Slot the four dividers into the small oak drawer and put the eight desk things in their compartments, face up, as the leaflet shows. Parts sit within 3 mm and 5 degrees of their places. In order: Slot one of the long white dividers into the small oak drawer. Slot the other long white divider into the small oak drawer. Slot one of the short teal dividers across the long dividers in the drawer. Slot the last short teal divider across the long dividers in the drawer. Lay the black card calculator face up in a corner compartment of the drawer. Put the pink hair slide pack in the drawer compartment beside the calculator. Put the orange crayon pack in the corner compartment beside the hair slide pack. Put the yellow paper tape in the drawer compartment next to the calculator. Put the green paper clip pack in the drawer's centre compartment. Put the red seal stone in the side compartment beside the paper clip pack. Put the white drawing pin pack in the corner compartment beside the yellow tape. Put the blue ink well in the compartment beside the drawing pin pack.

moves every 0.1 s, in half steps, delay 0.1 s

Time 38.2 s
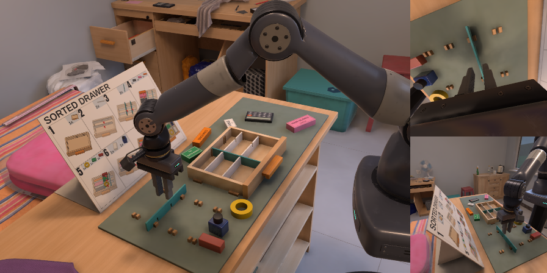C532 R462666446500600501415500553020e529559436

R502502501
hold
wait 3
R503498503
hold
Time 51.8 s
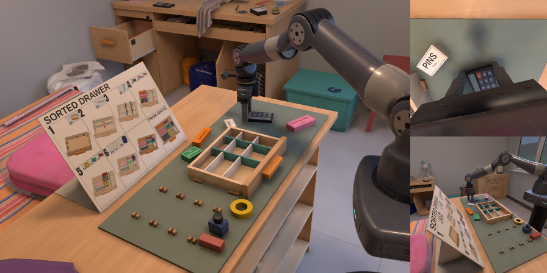C532 R525678567500600501526499597057e562581502

R501498498500500500495
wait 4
R501490498
R501478498
R500456500
R501440498
R501428496500502500500
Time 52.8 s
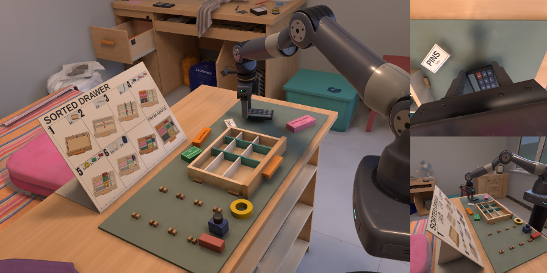C532 R525671567500600501526499597057e563576501

R500426487500508503500
R497438463501524506500
R494454432504542508500
R489474403508562512500
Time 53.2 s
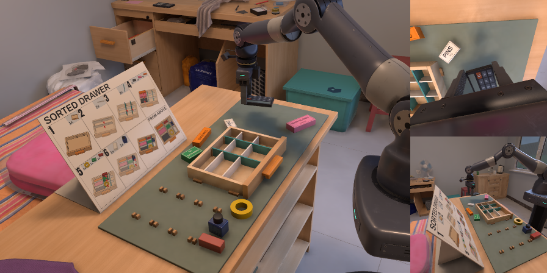C532 R525659564498600501534500594057e565566497

R489486382510576513500
R490494377511578515500
R491496379514578511500
R494498388514572509500
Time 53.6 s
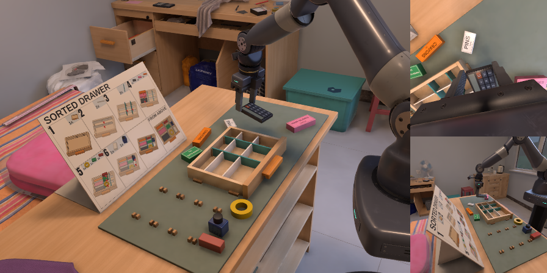C532 R522655540491599513577499564057e566545480

R495498397513566506500
R497498407512562505500
R497498409513562503500
R498498408514562501500
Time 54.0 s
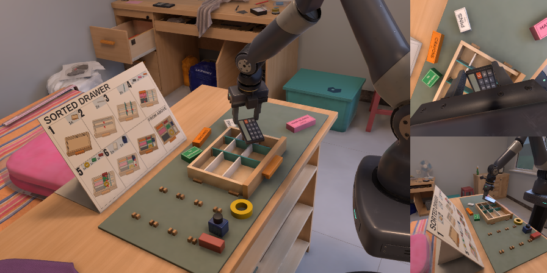C532 R521655517495596527598500518057e564535465

R500498406514562499500
R501498402514564496500
R499498401515566494500
R500498422511552496500
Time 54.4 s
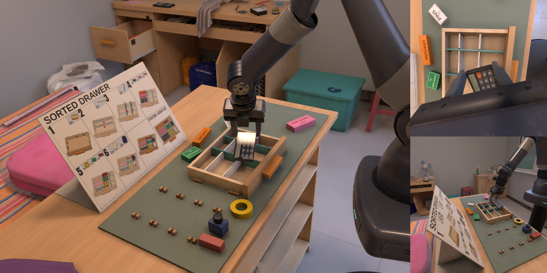C532 R520655494514592537594500466057e556534449

R501498454507532498500
R502500478
R501500493500504500500
hold
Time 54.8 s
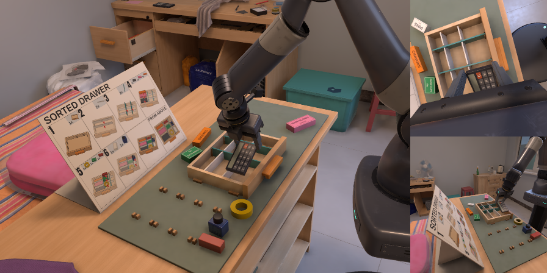C532 R520655484523590538585501447057e553535445

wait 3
R502500501
hold
R502498501
R502498501
hold
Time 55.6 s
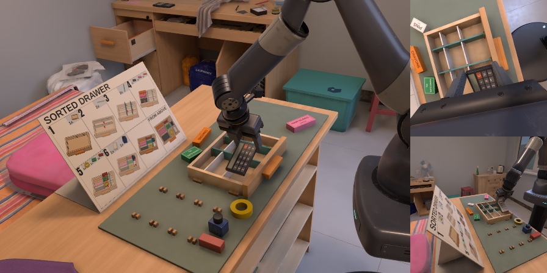C532 R520655485523590538585501447057e553535445

hold
R502502501
R502506501
R503514500
R503524500
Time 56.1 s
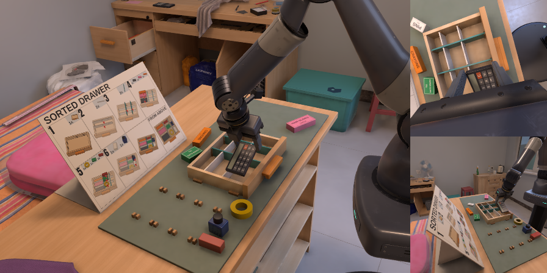C532 R520656485523590538585501447057e553535446

R502530501
R500532500
R502530501
R502526501
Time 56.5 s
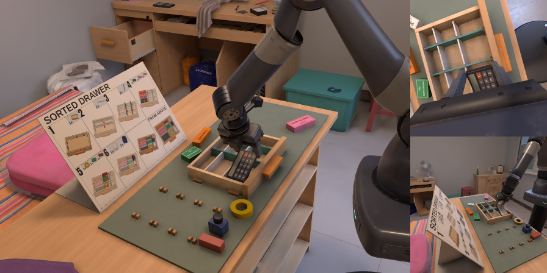C532 R520663485523590538585501447057e549539447

R503520500
R501510498
R500504500
hold
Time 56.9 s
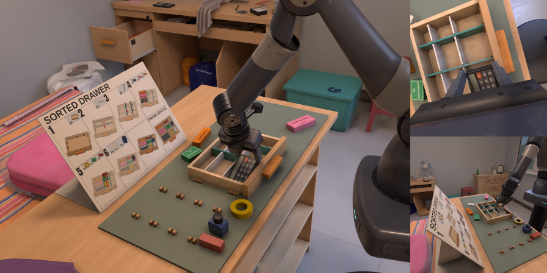C532 R520666485523590538585501447057e546542448

hold
hold
R503500500501502498510
R503500500501502498509
R500498500500500500500
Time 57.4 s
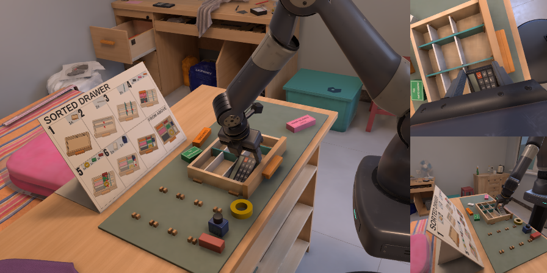C532 R520667485523590538585501447062e546542448

hold
hold
R503500500
hold
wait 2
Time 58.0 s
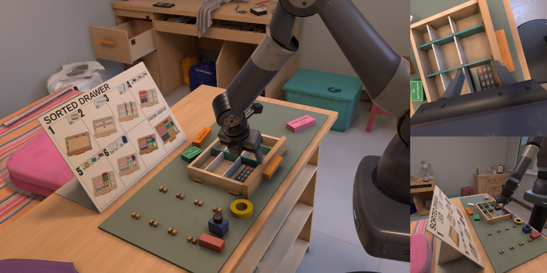C532 R520667485523590538585500447066e546542448

R502490501
R503482503
R510476510499502502500
R519476524496506505492
R537486546491512508500
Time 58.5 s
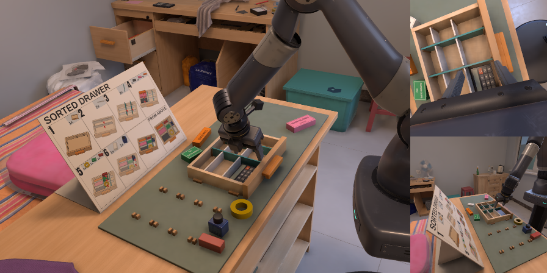C532 R521663487523590537584501446066e550539449

R555496569487518510500
R568500587483520512500
R575500598482524516500
R578500603483526517500
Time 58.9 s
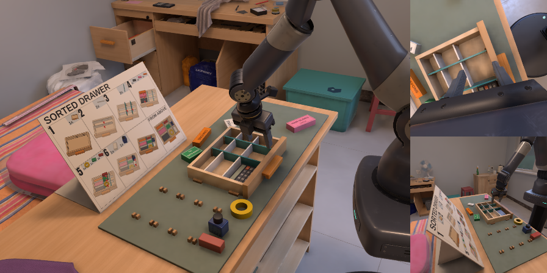C532 R533662503520595523576500435058e561536464

R576500602483524517500
R577500605483524517500
R575502601485524518500
R567504589489522517500
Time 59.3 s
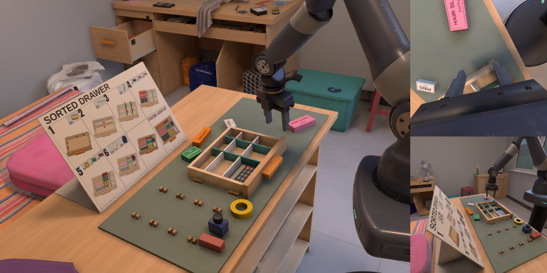C532 R550662526509599507562500421058e575539480

R554508573491518514500
R536518548494512511500
R520526527498506506500
R508522509
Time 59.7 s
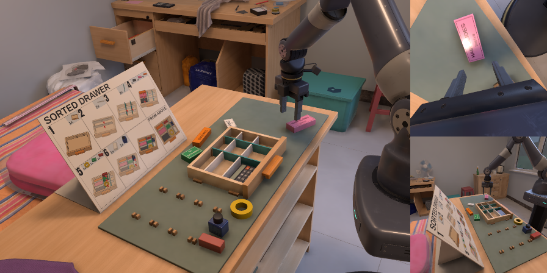C532 R560664539501600500552500415058e581543487

R502516501
hold
R501502498
hold
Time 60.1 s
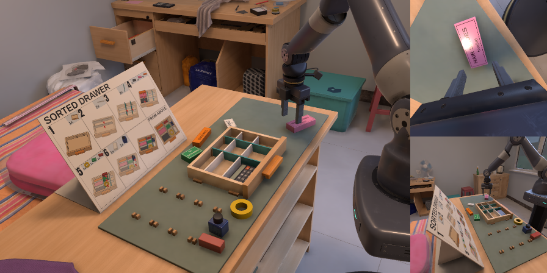C532 R561668541500600500552500414058e581546490

hold
hold
hold
R500498497
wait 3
R498502499
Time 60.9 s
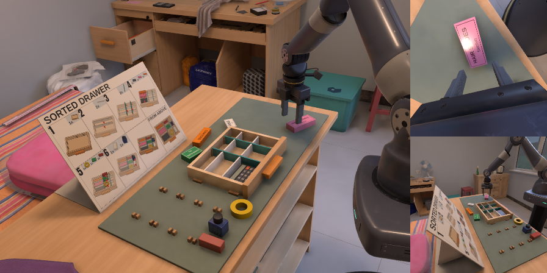C532 R561668540500600501552500414058e581546490

R498508499
R500514497
R501520498
R501522498
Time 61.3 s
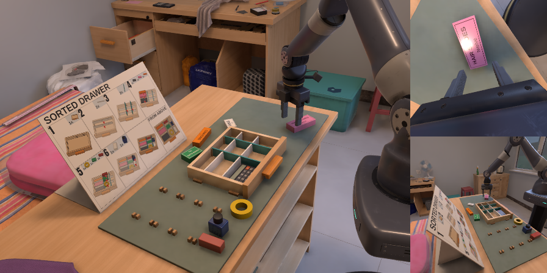C532 R561671540500600500552500414058e581547491

R501522498
R501516498
R500510500
hold
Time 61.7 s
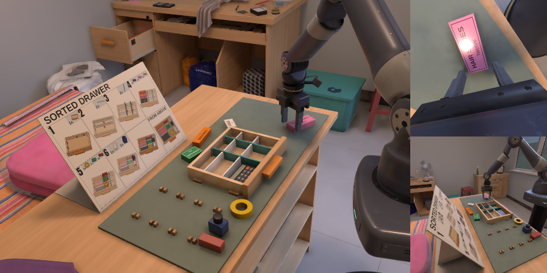C532 R561675540500600500552500414058e580550493

hold
R501498498500502500480
hold
R501498498500500500500
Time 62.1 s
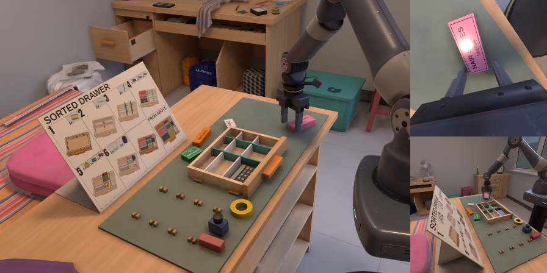C532 R561675540500600500551500414048e580550493

hold
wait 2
R498500499500500500495
hold
hold
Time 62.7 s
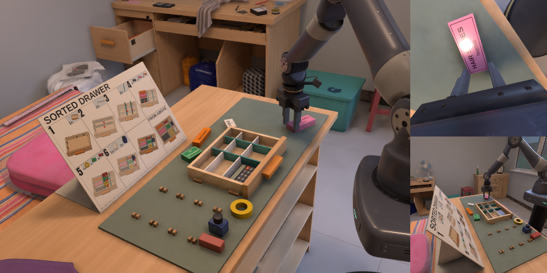C532 R561675540500600500551500414041e580550493

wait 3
R501492498
R501482498
R501464498
R500450500
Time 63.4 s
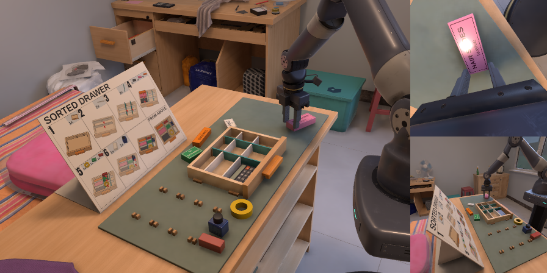C532 R561672540500600500551500414041e580548491

R500440500
R498440496
R487452487499496502500
R473468473499494502500
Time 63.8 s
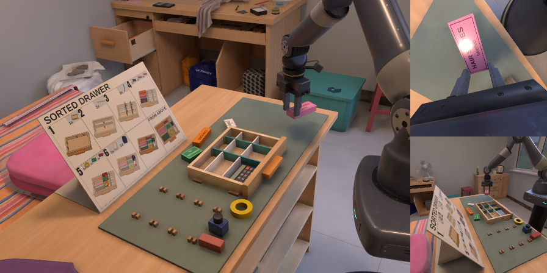C532 R559660539499600500552500415041e582541485

R450482451497490503500
R430492434496486505500
R417498418496482505500
R409498409496482505500
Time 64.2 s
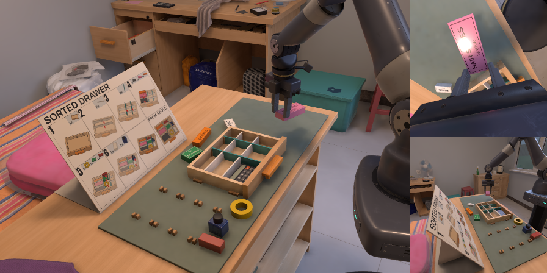C532 R545657526497600498561500420041e576537478

R404498405495480506500
R405498408494480508500
R405498408495480506500
R406500407495482506500
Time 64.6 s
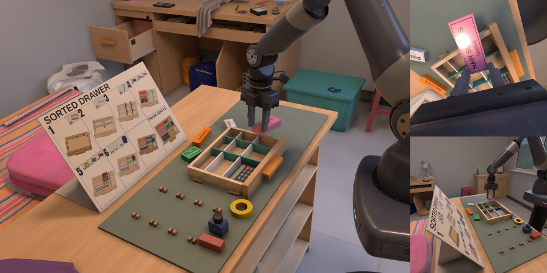C532 R527657508494600494571500429041e569536471

R406500407492482506500
R408498408493480505500
R412498414495482506500
R425500425493484505500
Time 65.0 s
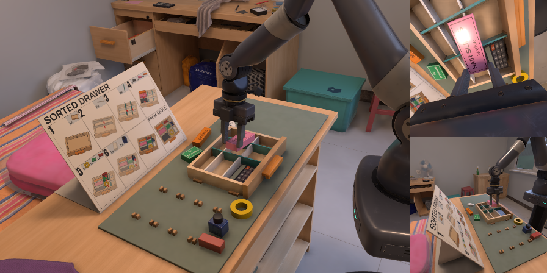C532 R504657485492599489581500441041e556538460

R444504446495488503500
R464510465497492503500
R483512483
R494510495
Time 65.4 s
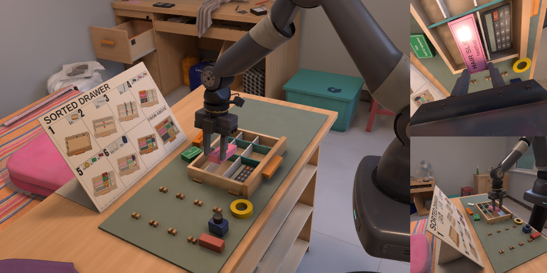C532 R495659476491599486585500447041e551540457

R500506500
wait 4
R503498500
R504498501
hold
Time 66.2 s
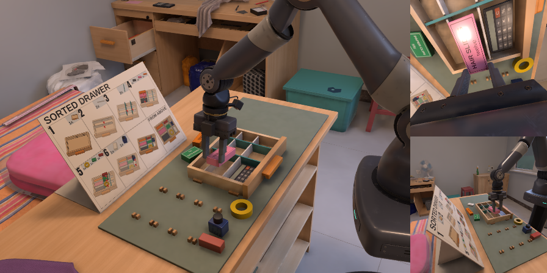C532 R494660476491598485585500447041e550541457

hold
hold
R502502501
R502506501
R503512500
